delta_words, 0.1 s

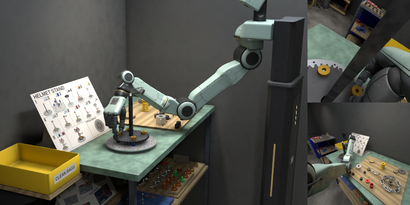R -166 695 1958, 6 100 -8, -48 -4 -88, 9, tips 19 36 149, 21 76 150, 8 53 78, -13 50 69. Camera 763, 0 27 96, 100 0 0

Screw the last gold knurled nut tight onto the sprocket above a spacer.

R right 0 ccw 11 close 1t499501500i499500500m500500501r500500501
